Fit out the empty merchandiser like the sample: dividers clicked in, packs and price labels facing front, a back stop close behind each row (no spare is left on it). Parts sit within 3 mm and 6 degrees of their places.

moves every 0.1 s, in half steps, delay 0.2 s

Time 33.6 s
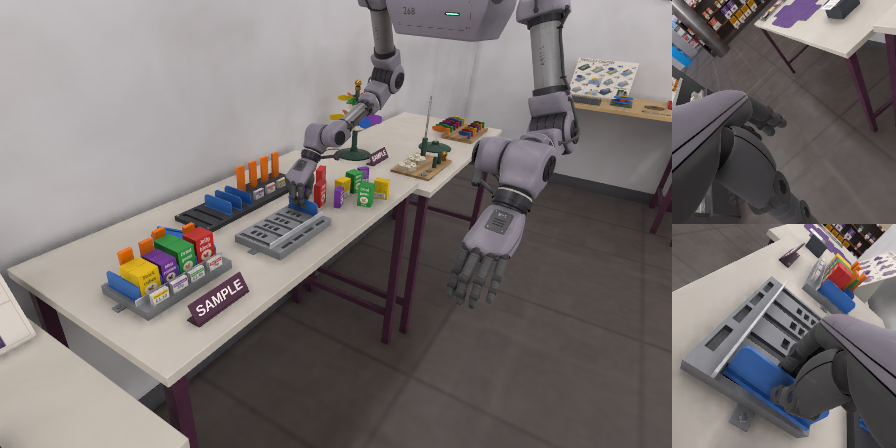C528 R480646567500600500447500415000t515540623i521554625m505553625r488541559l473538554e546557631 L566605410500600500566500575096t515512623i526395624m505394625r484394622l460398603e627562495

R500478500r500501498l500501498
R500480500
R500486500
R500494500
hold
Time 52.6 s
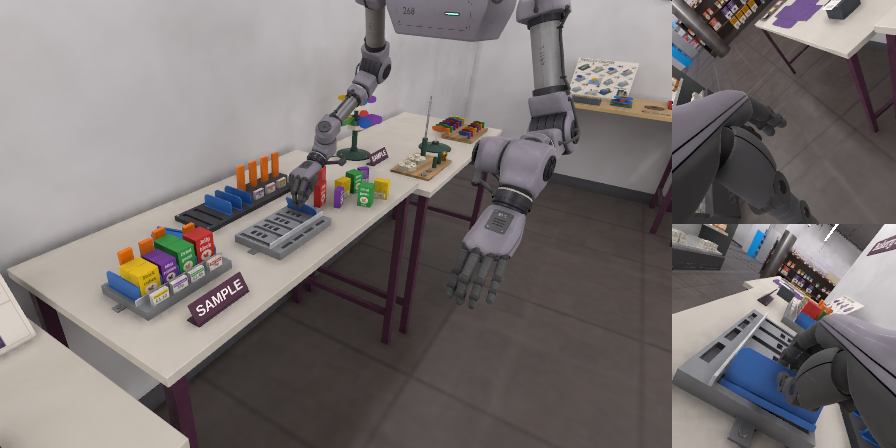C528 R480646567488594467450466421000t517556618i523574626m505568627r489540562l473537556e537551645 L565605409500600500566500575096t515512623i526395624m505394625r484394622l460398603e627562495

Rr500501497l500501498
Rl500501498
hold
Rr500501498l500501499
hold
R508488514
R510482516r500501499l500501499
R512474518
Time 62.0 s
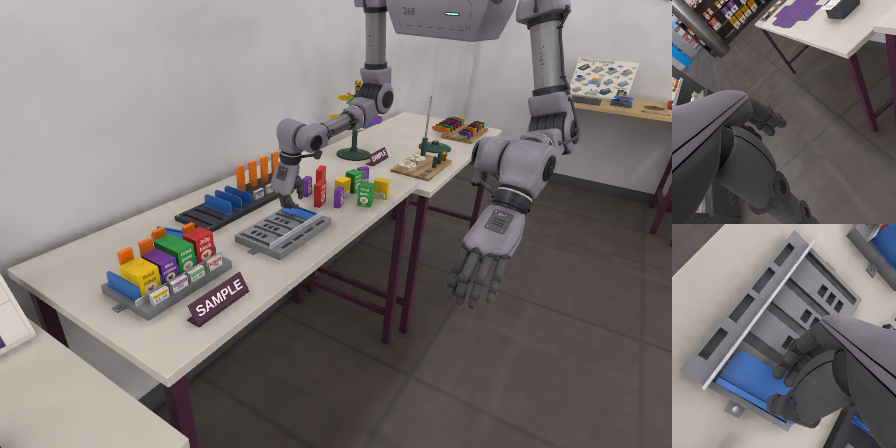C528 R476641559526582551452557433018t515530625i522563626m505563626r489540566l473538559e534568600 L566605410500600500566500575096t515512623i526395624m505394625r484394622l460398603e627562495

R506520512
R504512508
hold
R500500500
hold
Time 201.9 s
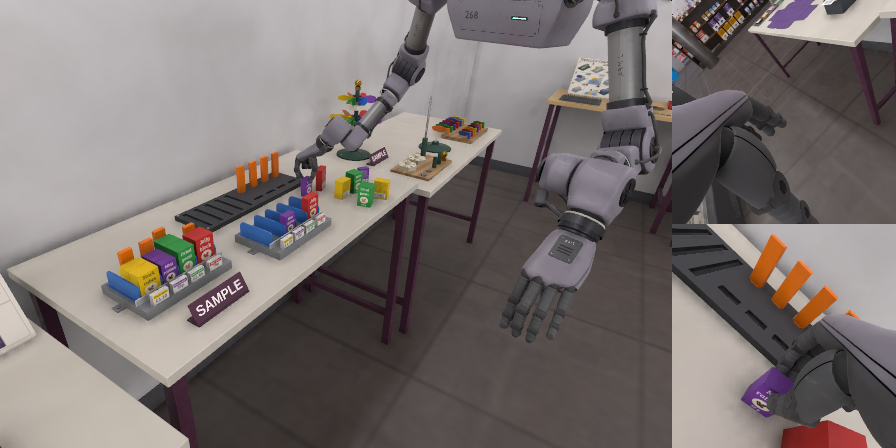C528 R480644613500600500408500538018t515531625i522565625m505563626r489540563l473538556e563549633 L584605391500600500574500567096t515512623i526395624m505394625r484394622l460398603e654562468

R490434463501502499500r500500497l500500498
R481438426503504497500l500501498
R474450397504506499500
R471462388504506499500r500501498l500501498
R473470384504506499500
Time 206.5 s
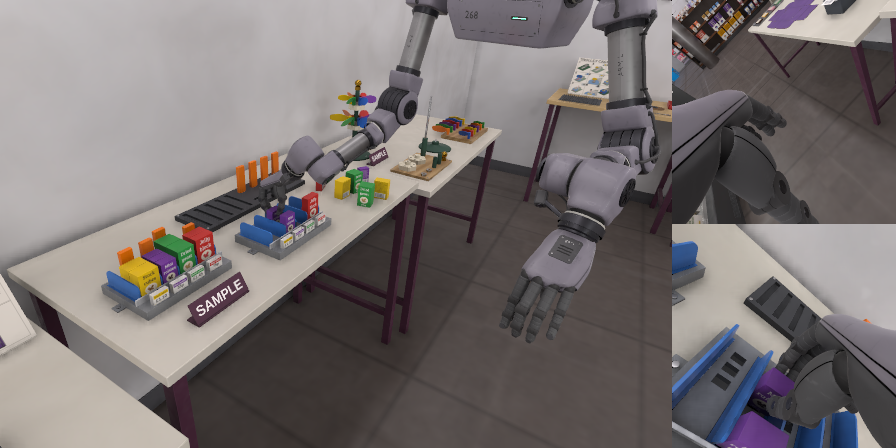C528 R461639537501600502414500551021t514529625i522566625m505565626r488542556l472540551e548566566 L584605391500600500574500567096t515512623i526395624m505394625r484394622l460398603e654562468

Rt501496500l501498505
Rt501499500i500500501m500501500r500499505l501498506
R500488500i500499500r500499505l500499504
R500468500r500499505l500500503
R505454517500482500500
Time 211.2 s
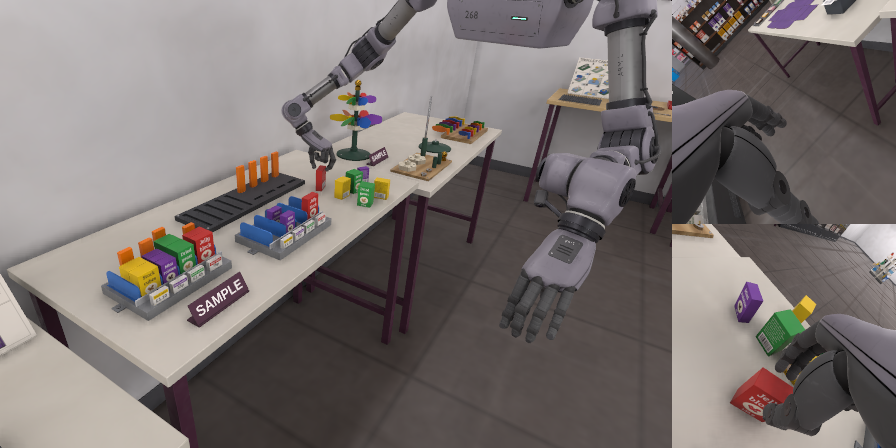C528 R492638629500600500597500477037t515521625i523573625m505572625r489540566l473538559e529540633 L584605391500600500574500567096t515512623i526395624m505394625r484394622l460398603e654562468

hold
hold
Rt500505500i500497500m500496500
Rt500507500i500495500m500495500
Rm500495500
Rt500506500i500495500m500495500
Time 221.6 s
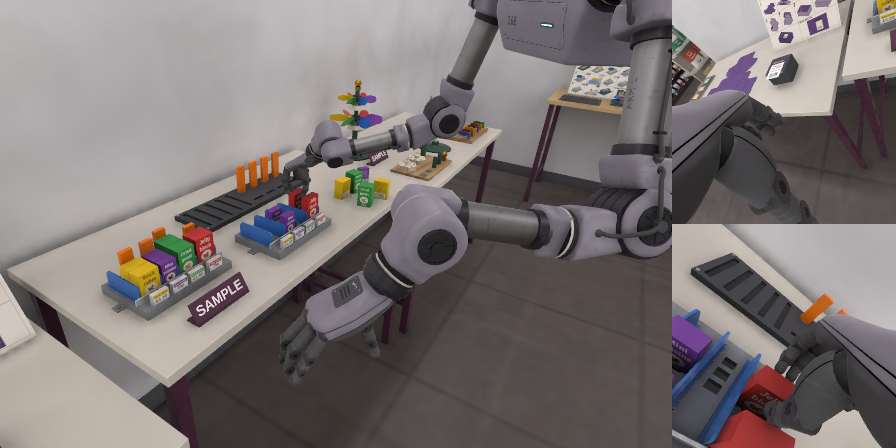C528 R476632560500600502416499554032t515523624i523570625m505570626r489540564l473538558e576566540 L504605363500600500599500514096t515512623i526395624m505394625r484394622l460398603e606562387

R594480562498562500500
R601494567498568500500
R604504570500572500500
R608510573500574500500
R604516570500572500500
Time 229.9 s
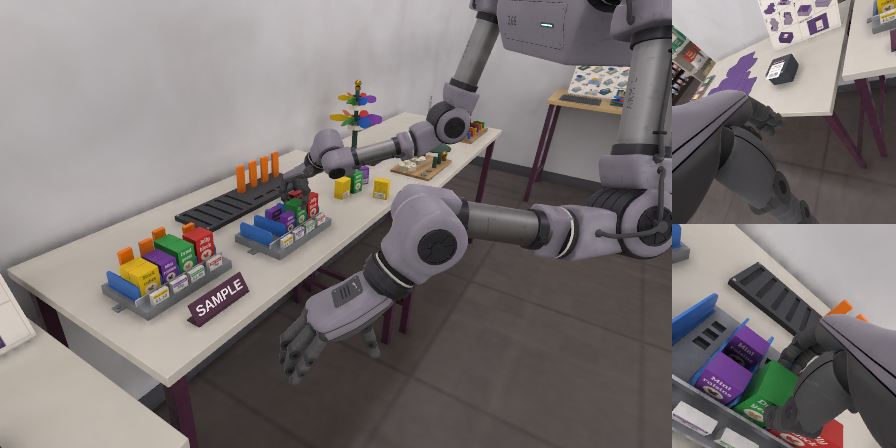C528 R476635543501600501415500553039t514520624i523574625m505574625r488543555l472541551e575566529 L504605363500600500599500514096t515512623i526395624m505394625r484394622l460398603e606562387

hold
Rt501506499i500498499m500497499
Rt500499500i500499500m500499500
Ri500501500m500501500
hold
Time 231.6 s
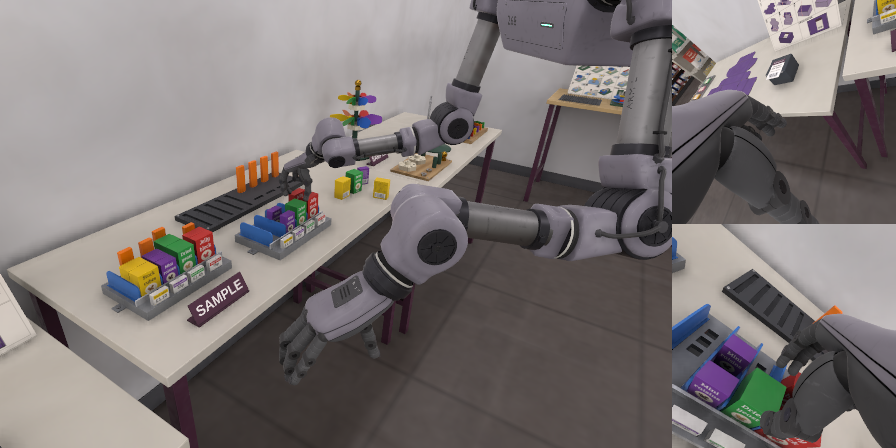C528 R478626546501600501415500553051t515514624i523579625m505580625r489541564l473538558e578567530 L504605363500600500599500514096t515512623i526395624m505394625r484394622l460398603e606562387

R562490610498506500500
R561496613500508500500r500500501
R558500609500508500500
R560504609500508500500
R562508611500508500500
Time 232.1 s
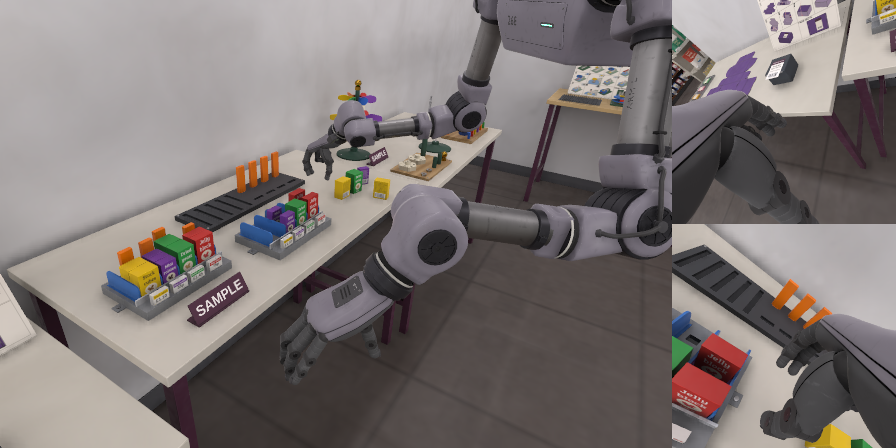C528 R493622574500600500419500558051t515514624i523579625m505580625r489540566l473537559e593565554 L504605363500600500599500514096t515512623i526395624m505394625r484394622l460398603e606562387

R562510611500506500500
R560512609500506500500
R560514609500508500500
R559520607500508500500
R561526607500508500500
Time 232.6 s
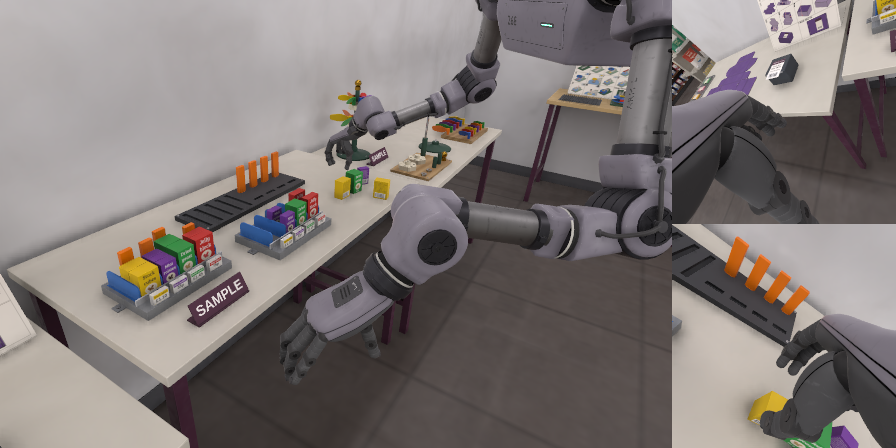C528 R510624603501600500423500563051t515514624i523579625m505580625r489540566l473537559e605550581 L504605363500600500599500514096t515512623i526395624m505394625r484394622l460398603e606562387

R552532593502506500500
R539536569502504500500
R520530536500502500500
R511518515500502500500
R501504502
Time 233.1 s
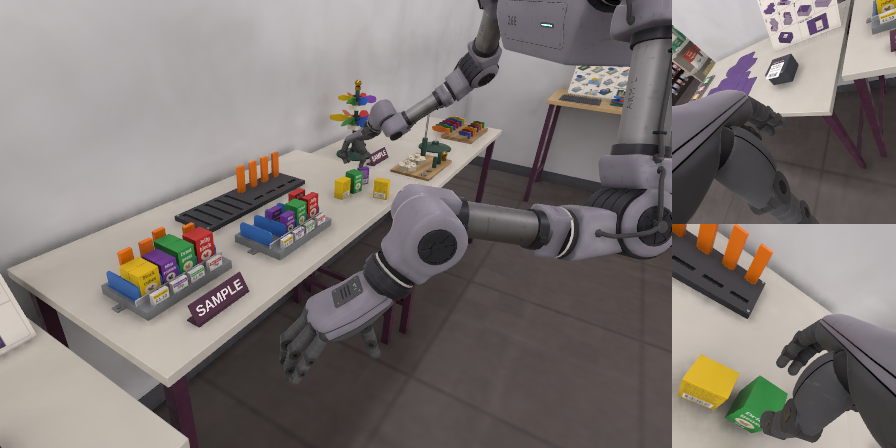C528 R523632627500600500426500568051t515514624i523579625m505580625r489540566l473537559e608541591 L504605363500600500599500514096t515512623i526395624m505394625r484394622l460398603e606562387

hold
hold
hold
R499510496t500498500i500502500m500502500
R498520493t500497500i500504500m500503500
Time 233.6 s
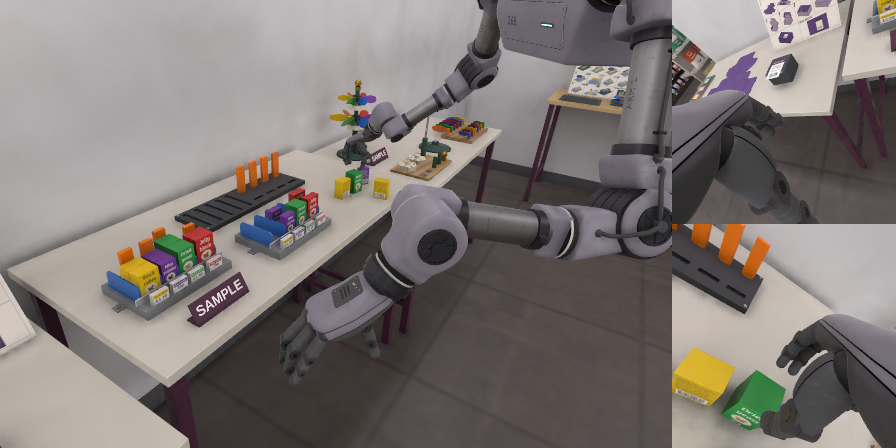C528 R523633627500600500427500568051t515514624i523579625m505580625r489540566l473537559e608542590 L504605363500600500599500514096t515512623i526395624m505394625r484394622l460398603e606562387

R499526494i500503500
R500528498
R500526500
R500524500
R500514500
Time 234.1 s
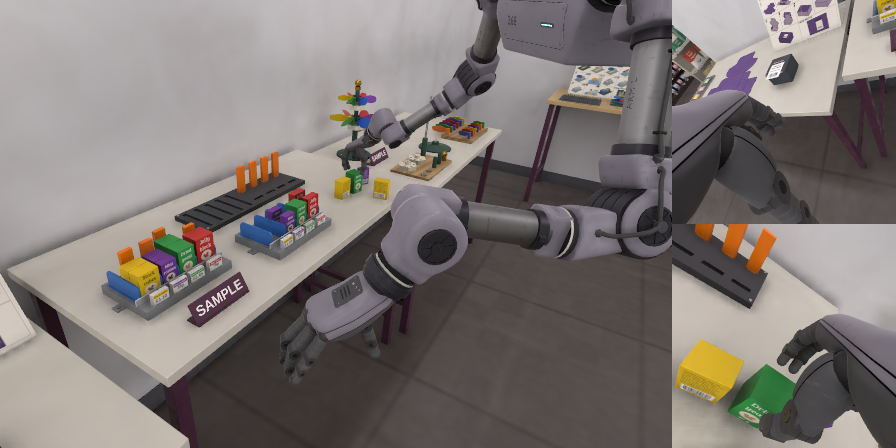C528 R523639626500600500427500568057t515511624i524582625m505583625r489540566l473537559e606546586 L504605363500600500599500514096t515512623i526395624m505394625r484394622l460398603e606562388

hold
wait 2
Rt500505500i500496500m500497500
Rt500506500i500495500m500495500
Ri500495500m500495500
Rt500504500i500495500m500495500
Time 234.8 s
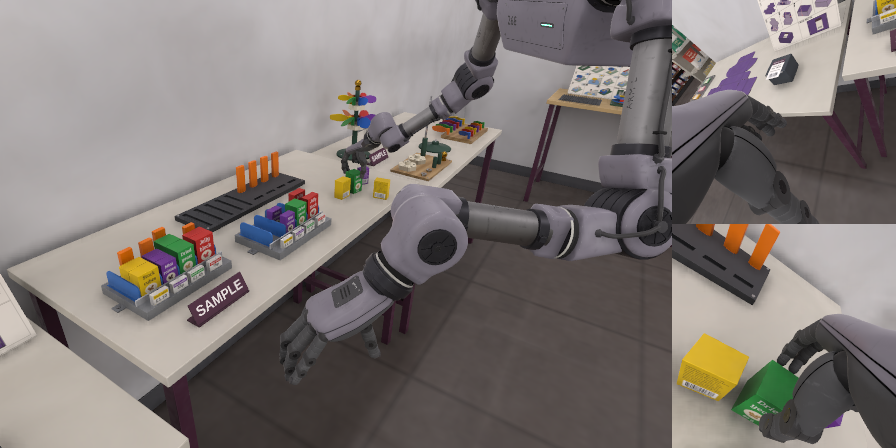C528 R523642626500600500427500568055t515512624i524582625m505582625r489540566l473537559e604548584 L504605363500600500599500514096t515512623i526395624m505394625r484394622l460398603e606562387

Rt500504500i500495500m500495500
Ri500495500m500495500
Rt500499500i500495500m500495500
Rt500502500i500499500m500499500
Rt501507499i500498499m500499499r500500498l500500499
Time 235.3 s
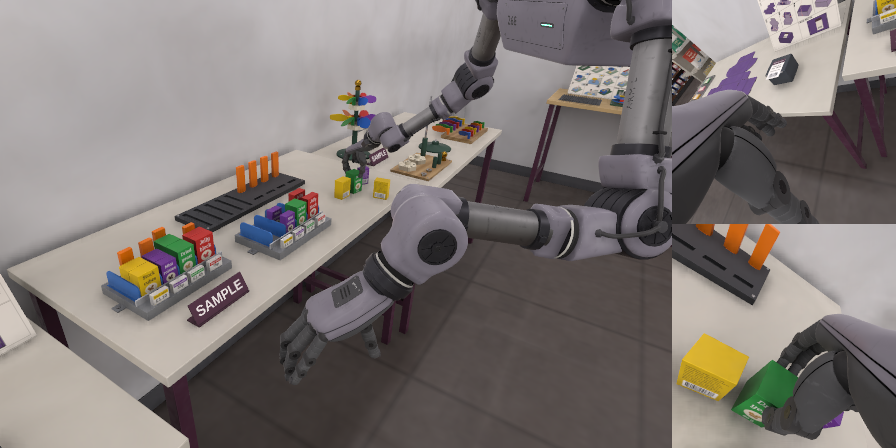C528 R523642626500600500427500568042t515518624i523574625m505575625r489540566l473537559e604548584 L504605363500600500599500514096t515512623i526395624m505394625r484394622l460398603e606562387

Rt501513498i500497499m500498499r500500497l500500497
R500486500m500496498
R500456500t501511499i500494500m500494499r500500497
R500426502r500500497l500500498
R499404504i499493499l500500498
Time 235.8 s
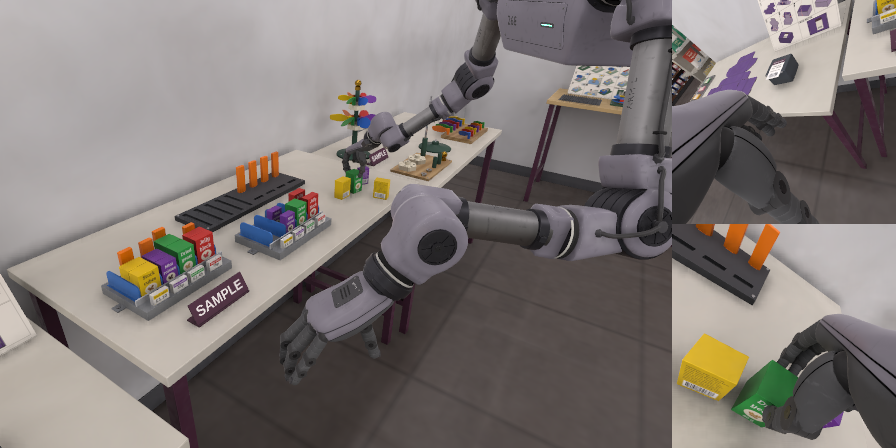C528 R523641626500600500427500568040t515519624i523574625m505574625r489540564l473537557e605548584 L504605363500600500599500514096t515512623i526395624m505394625r484394622l460398603e606562387

R485408484t501511498r500500497l500500498
R461422449500496498500i500494499l500501498
R437444421500494498500
R423460408502494499500r500501497l500501498
R419470402503494497500
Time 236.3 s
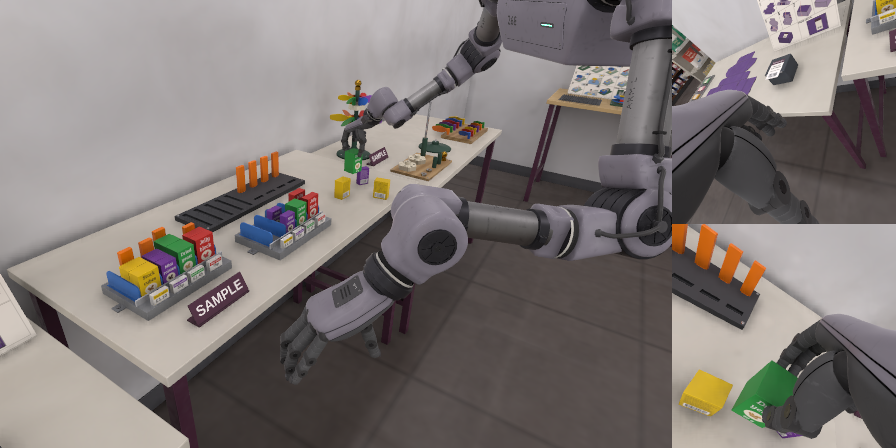C528 R520619622501600501426500567039t515519624i523573625m505573625r489540559l473538554e609531599 L504605363500600500599500514096t515512623i526395624m505394625r484394622l460398603e606562387

R415476399503492497500
R415480399503492497500r500501499l500501499
R419484402503492497500
R417488400502494499500
R417490400504494499500
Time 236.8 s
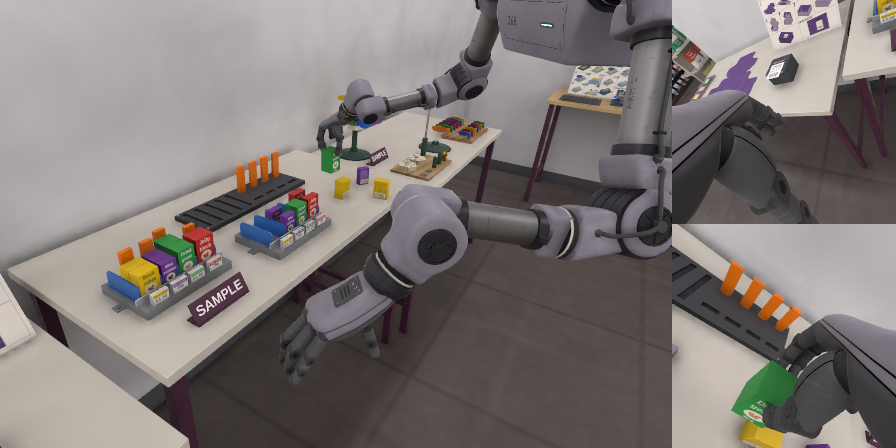C528 R498611597503600504422500563039t515519624i523573626m505573625r488542556l473539552e598551581 L504605363500600500599500514096t515512623i526395624m505394625r484394622l460398603e606562388

R417492400505492497500
R417496402503492497500
R417500402502494499500
R417506400504494499500
R428514413504494499500
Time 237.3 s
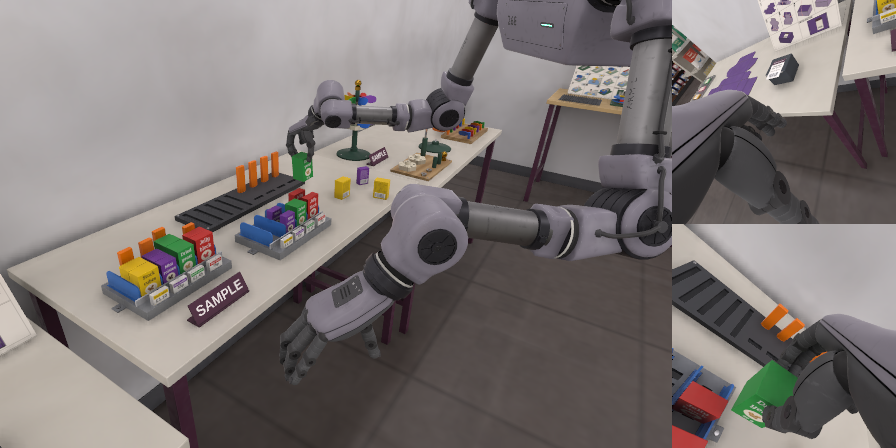C528 R476609571505600507418501557039t515519624i523573626m505573625r488542556l472540551e576564550 L504605363500600500599500514096t515512623i526395624m505394625r484394622l460398603e606562388

R447524436502494499500
R470524464
R489514485
hold
hold
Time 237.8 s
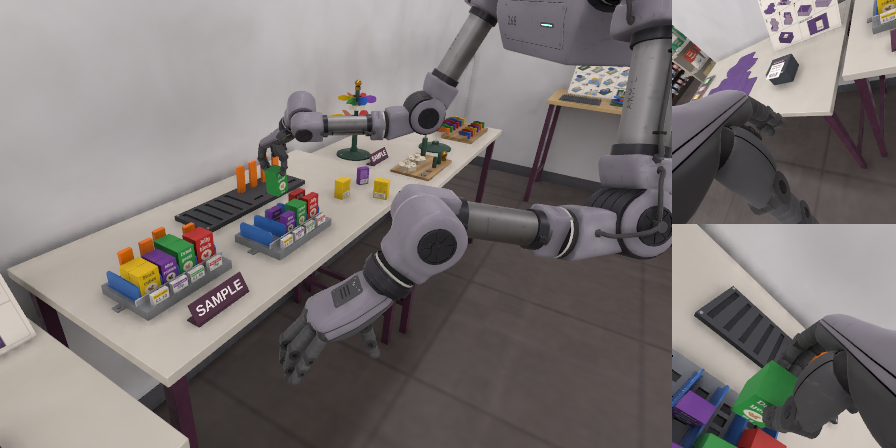C528 R460613551507599510415501553039t515519624i523573626m505573625r488542556l472540551e559561531 L504605363500600500599500514096t515512623i526395624m505394625r484394622l460398603e606562388

hold
R500506502
R500516502
R501528502
R501534502
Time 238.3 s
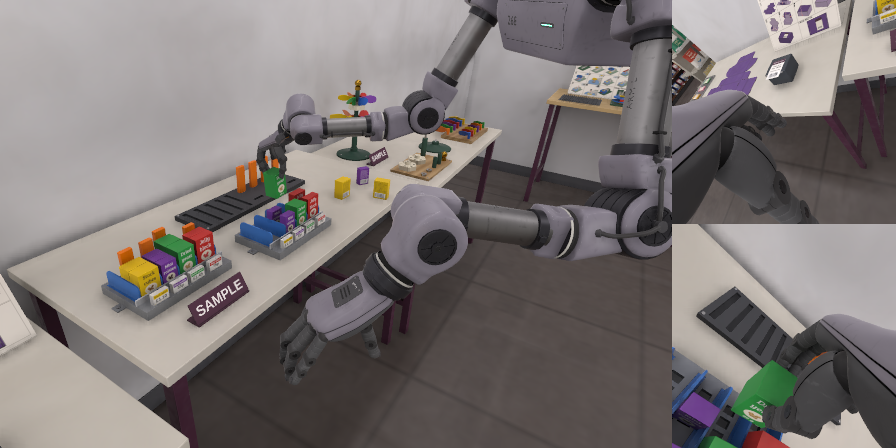C528 R459615551506599510415500553039t515519624i523573626m505573625r488542556l472540551e559561530 L504605363500600500599500514096t515512623i526395624m505394625r484394622l460398603e606562387

R501538504
R501536504502500500500
R501528502
R500516498
R495506495
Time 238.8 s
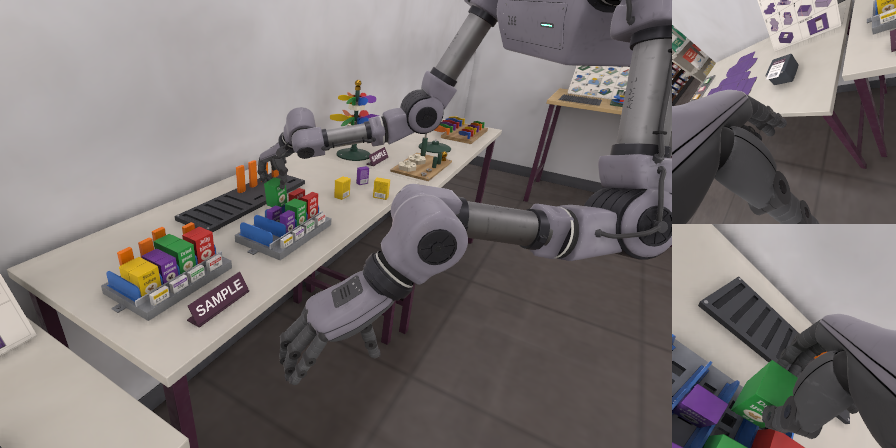C528 R460624552507599510415500553039t515519624i523573626m505573625r488542556l472540551e558561530 L504605363500600500599500514096t515512623i526395624m505394625r484394622l460398603e606562387

R496504493
R499510498495500503500
R504518507490500506500
R509526514488500507500
R507530512486500509500
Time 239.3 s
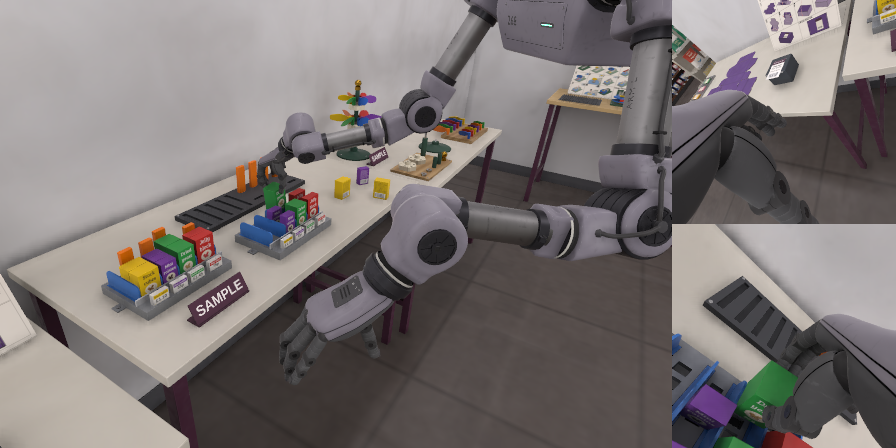C528 R459627551505600508415500553039t515519624i523573626m505573625r488542556l472540551e557560530 L504605363500600500599500514096t515512623i526395624m505394625r484394622l460398603e606562387

R506532508
R503530503
R498522500
R498512500
R500506500
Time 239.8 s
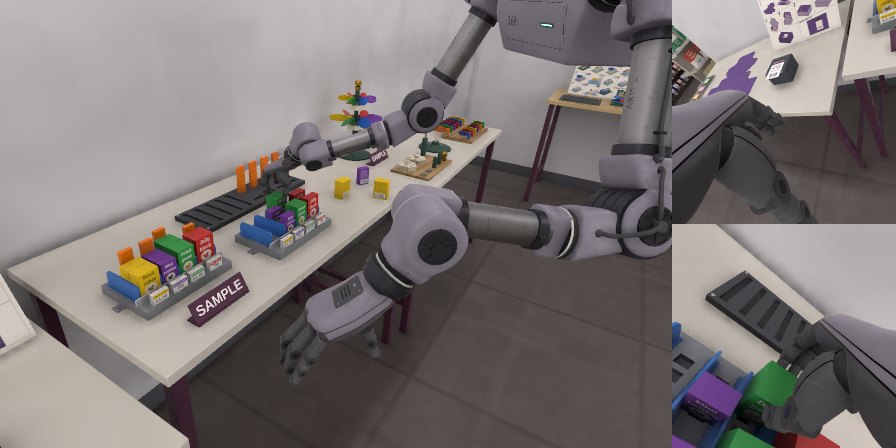C528 R461635552501600501415500553039t515519624i523573626m505573625r488542556l472540551e559561533 L504605363500600500599500514096t515512623i526395624m505394625r484394622l460398603e606562387

R500502500
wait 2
Rt500506499i500497499m500497499
Rt500501500i500501500m500500501
Rt500499500m500501500
Ri500501500m500501500
Rt500499500i500501500m500501499
Ri500501500m500502500
Rt500495500i500505500m500505500
Rr500499505l500499504
Rt500497500l501498505
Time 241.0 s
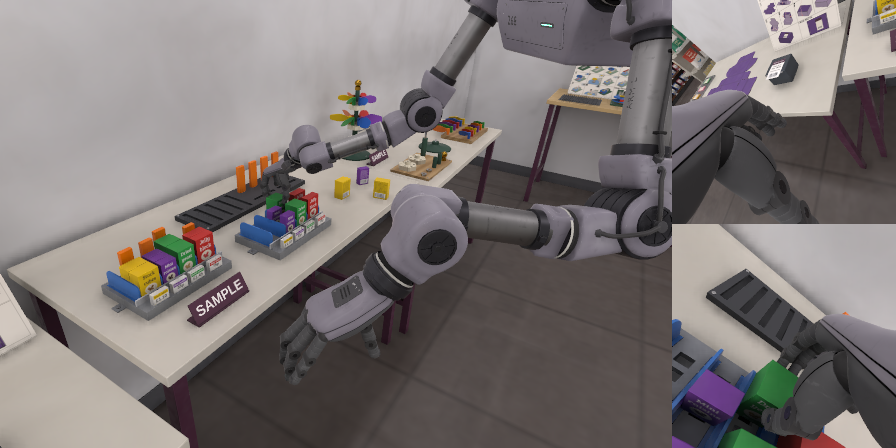C528 R461636553501600501415500553043t514517624i523575625m505575625r488542556l472540551e558561533 L504605363500600500599500514096t515512623i526395624m505394625r484394622l460398603e606562387

Rt501500500r500499505l500498505
R500482500r500499505l500499504
R500452500r500499505l500500503
R519436515500490500500
R550440539500472500500
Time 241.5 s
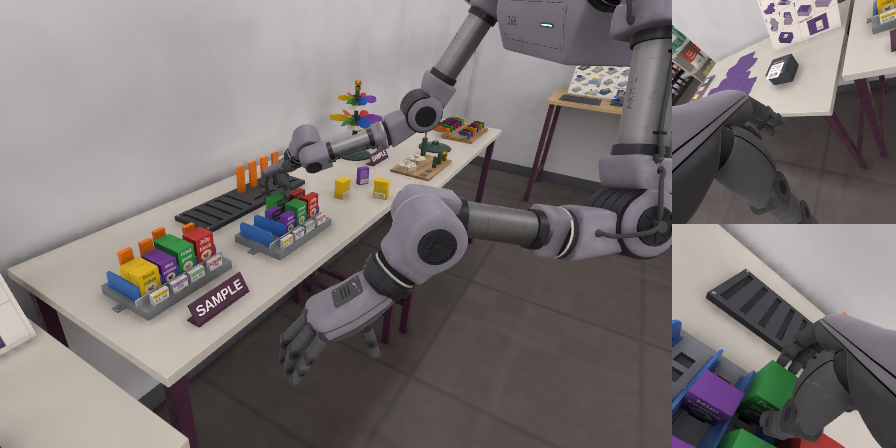C528 R460634552500600501416500553052t515513624i523580625m505580626r489541562l473537557e558561533 L504605363500600500599500514096t515512623i526395624m505394625r484394622l460398603e606562387

R582458561500454500500
R596474570500444500500
R598486571498440500500
R602494572498438500500
R605498575498438500500
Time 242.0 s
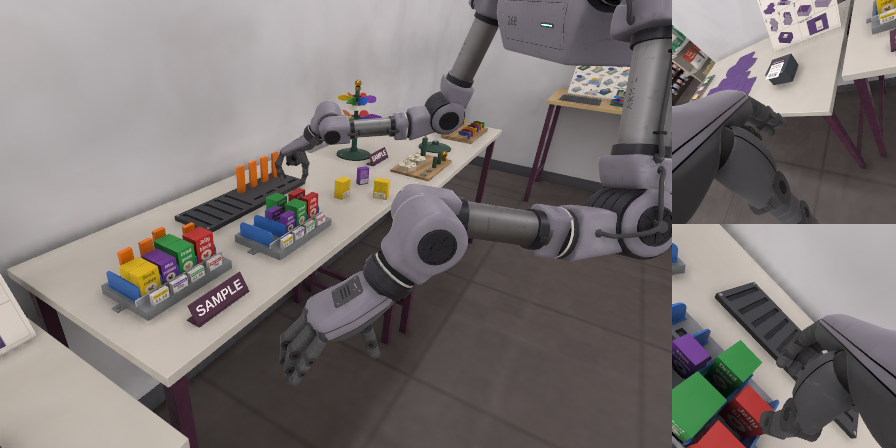C528 R473622561500600501405499532051t515513624i523580625m505580626r489540566l473538559e580565551 L504605363500600500599500514096t515512623i526395624m505394625r484394622l460398603e606562387

R604502574498440500500
R599504575498440500500
R597506575498442500500
R590508569499446498500
R585510566500450498500
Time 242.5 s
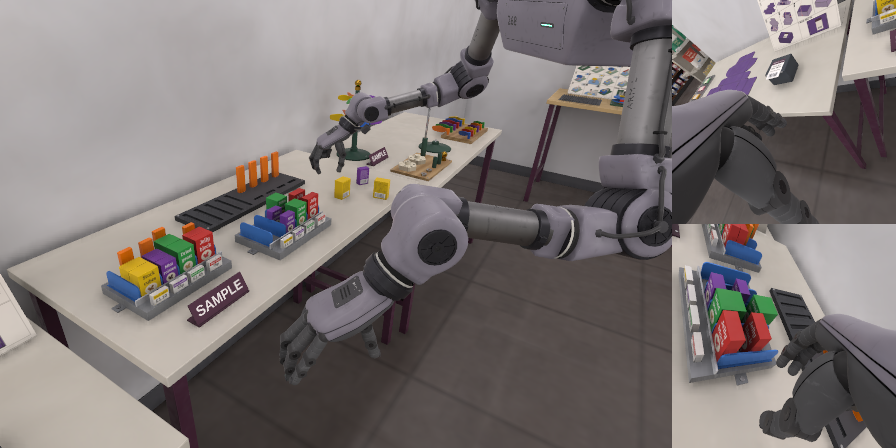C528 R502621582499600501404500472051t515513624i523580625m505580626r489540566l473538559e602545588 L504605363500600500599500514096t515512623i526395624m505394625r484394622l460398603e606562387

R580510562500454500500
R581512565500454500500
R584514570500450498500
R588520570498446500500
R593526574498444500500
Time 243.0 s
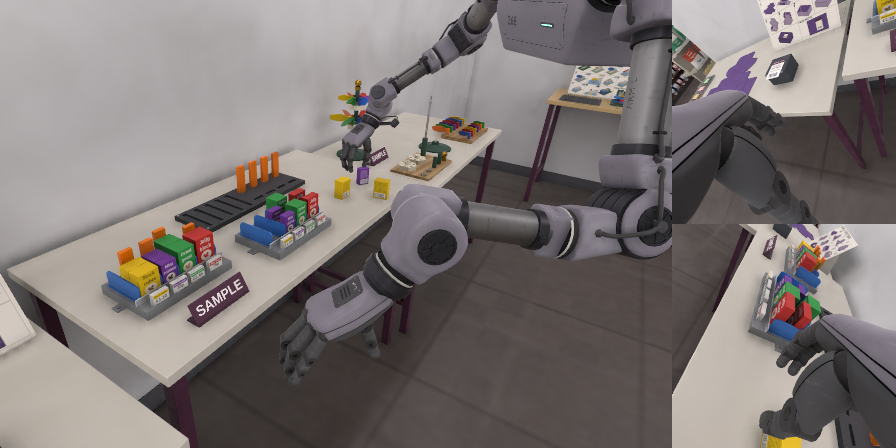C528 R525624598500600501427500431051t515513624i523580625m505580626r489540566l473538559e599519607 L504605363500600500599500514096t515512623i526395624m505394625r484394622l460398603e606562387

R583534565498452500500
R562540550500464498500
R537534527500478498500
R516518512
hold
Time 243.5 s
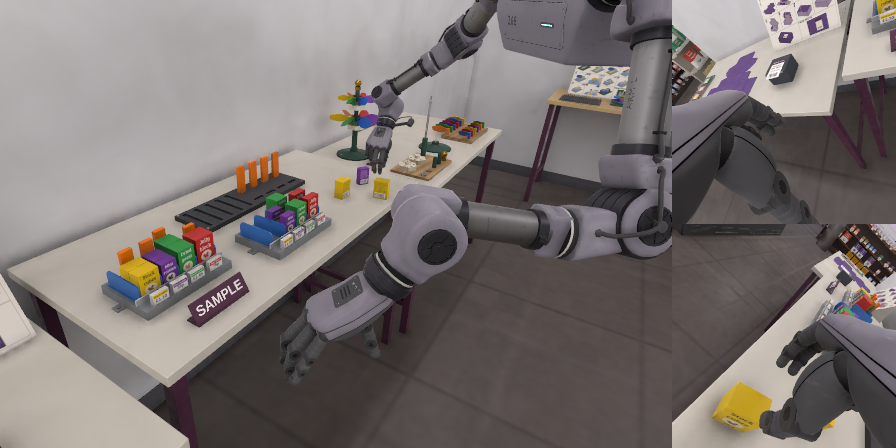C528 R546631614499600499464499407051t515513624i523580625m505580626r489540566l473538559e597525604 L504605363500600500599500514096t515512623i526395624m505394625r484394622l460398603e606562387

hold
hold
hold
R498518500t500502500i500498500m500498500
R497536497502502499500t500504500
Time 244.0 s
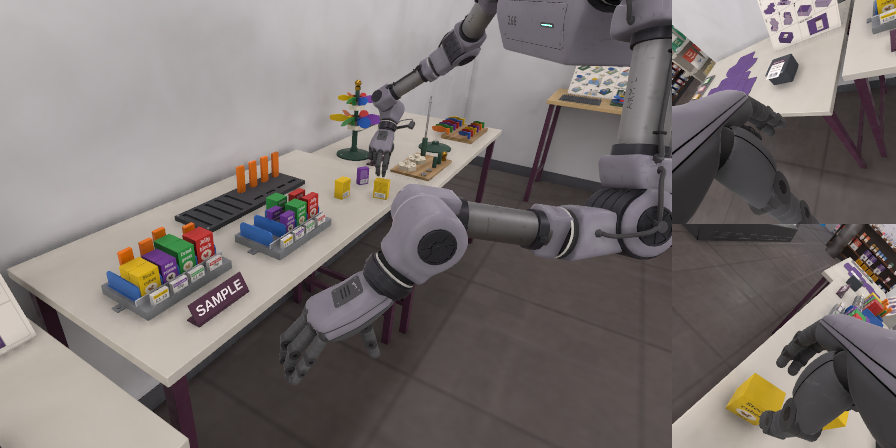C528 R548633615500600500467499406051t515513624i523580625m505580626r489540566l473538559e596528603 L504605363500600500599500514096t515512623i526395624m505394625r484394622l460398603e606562388

R497538495t500508499i500496499m500496499r500500498l500500498
R500532500t500501500i500499500m500499500r500500501l500500501
R500526502r500500501l500500501
R500524498500500500500r500500501
R500516498m500501500
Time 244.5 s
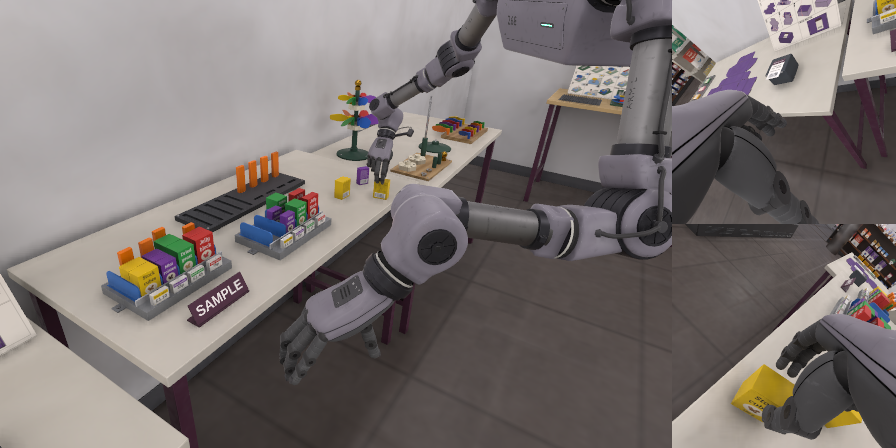C528 R548641615500600500466500406044t515518624i523577625m505577625r489540566l473538559e592536597 L504605363500600500599500514096t515512623i526395624m505394625r484394622l460398603e606562388

R500506500
hold
hold
Rt500502500i500498500m500498500
Rt500505500i500495500m500495500
Rm500495500
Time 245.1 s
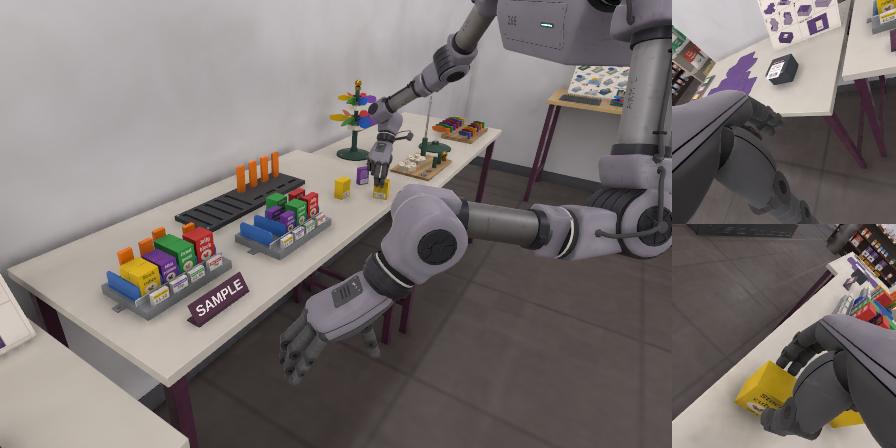C528 R548644614500600500466500406046t515516624i523577625m505578625r489540566l473538560e588539594 L504605363500600500599500514096t515512623i526395624m505394625r484394622l460398603e606562388

Rt500504500i500495500m500495500
Rt500504500i500495500m500495500
Ri500495500m500495500
Rt500504500i499495500m500495500
Rt500501500i500499500m500499500
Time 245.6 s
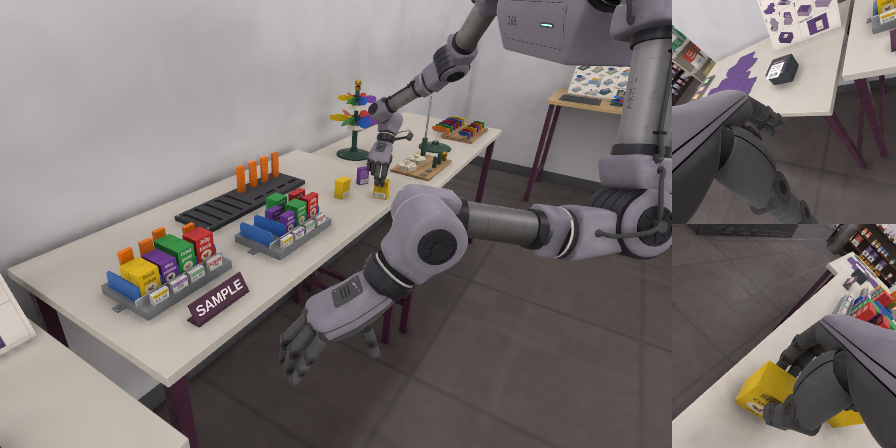C528 R548644614500600500466500406033t515522624i523570626m505570625r489540566l473538560e588539594 L504605363500600500599500514096t515512623i526395624m505394625r484394622l460398603e606562387

Rt500505499i500498499m500498499r500500499l500500499
Rt500510498i500496499m500497498r500500497l500500497
R500496500t501512497i500494498m500495498
R500480502r500500497
R496462499500502500500t501511498i499493499m500494499r500500497l500500498
R469446482500516500500m500494498l500500498
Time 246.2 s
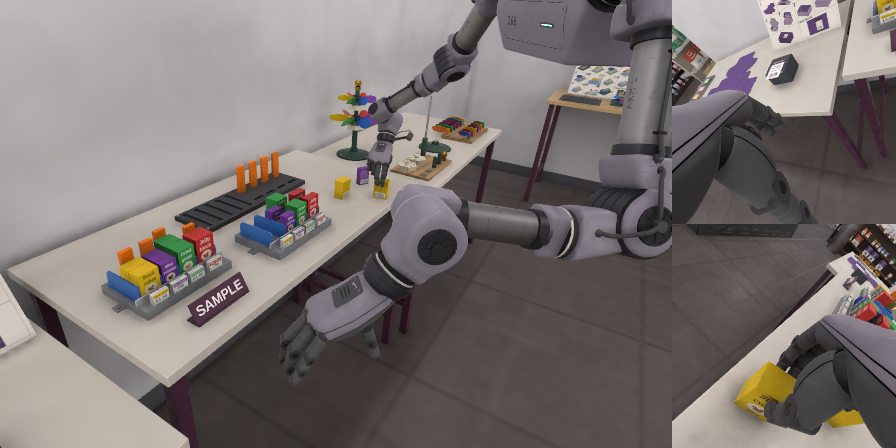C528 R548644614500600500466500406030t515524624i522569625m505569625r489540564l473538557e589539595 L504605363500600500599500514096t515512623i526395624m505394625r484394622l460398603e606562387

R440440457500532502500r500500497l500500498
R420440440501546502500l500500498
R419450435501550502500r500501497l500501498
R427458437501548504500
R437466444501546504500r500501498l500501498
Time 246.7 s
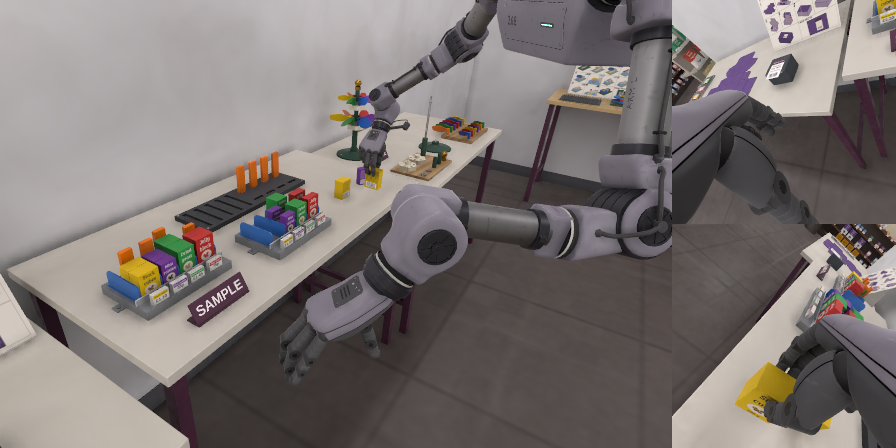C528 R537631607500600502448502415029t515524624i522568626m505568625r489540560l473538554e598524605 L504605363500600500599500514096t515512623i526395624m505394625r484394622l460398603e606562387

R441468447501544504500
R446470450501542504500r500501498l500501498
R450470451501542504500
R454472452501540502500
R454470450503546503500
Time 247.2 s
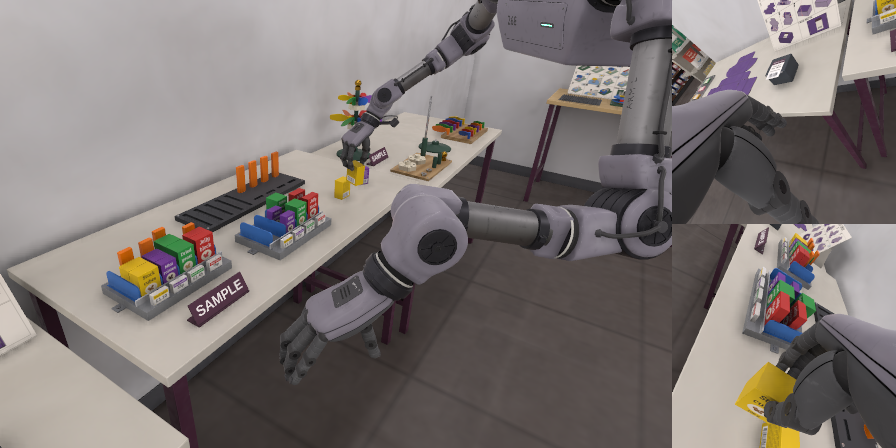C528 R521621592500600503418501443029t515524624i522568626m505568625r488542557l473539552e603521606 L504605363500600500599500514096t515512623i526395624m505394625r484394622l460398603e606562387

R452468441505556503500
R454466435505564503500
R458464426506574501500
R469466425506578501500
R481482434504570501500
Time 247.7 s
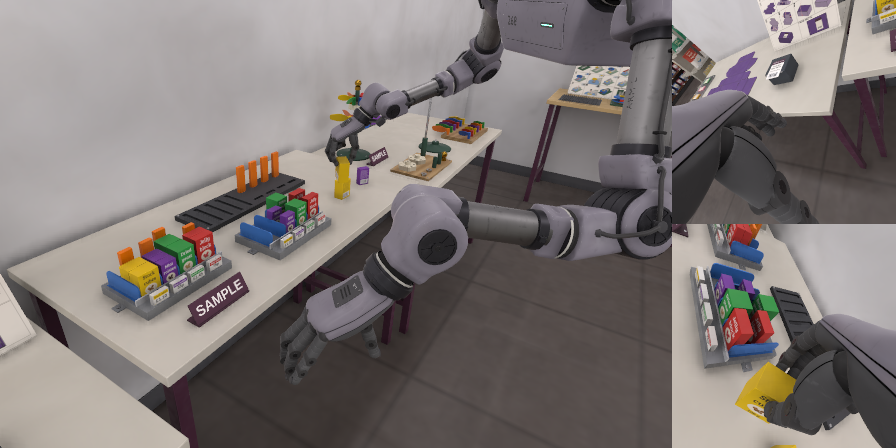C528 R509613578500600505401501485029t515524624i522568626m505568625r488542556l472540551e610541590 L505605363500600500599500514096t515512623i526395624m505394625r484394622l460398603e606562388

R492500449504558499500
R499506471502534499500
hold
hold
hold
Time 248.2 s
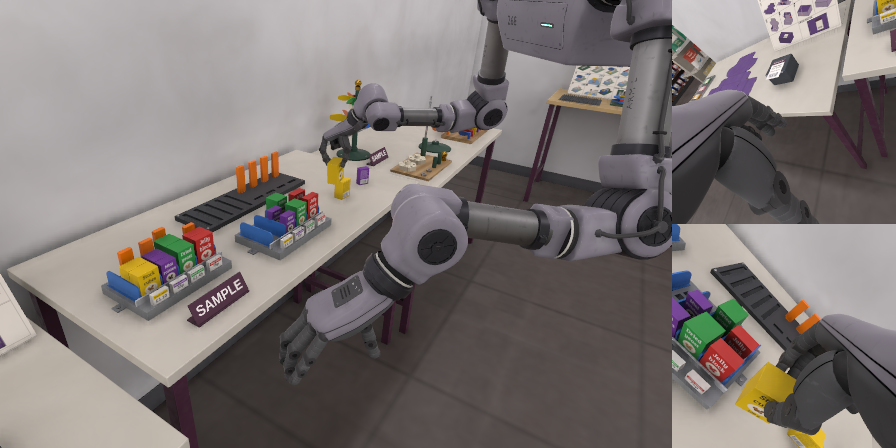C528 R505609563503600507408500539029t515524624i522568626m505568625r488542556l472540551e607563555 L504605363500600500599500514096t515512623i526395624m505394625r484394622l460398603e606562388

Rt502512497m500496499r500501500l500501500 B500499501
B500496508
B501490522
B502482539
B504476553
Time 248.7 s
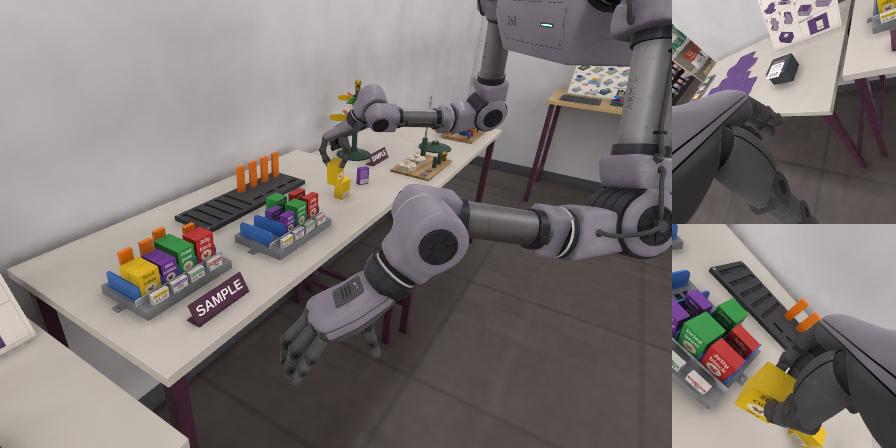C528 R504609562504600508408500539029t516524624i522568626m505568625r488543556l472540551e607564555 L505605363500600500599500515096t515512623i526395624m505394625r484394622l460398603e607562388

B505471562
B505469568
B505468569
B505470566
B505474558
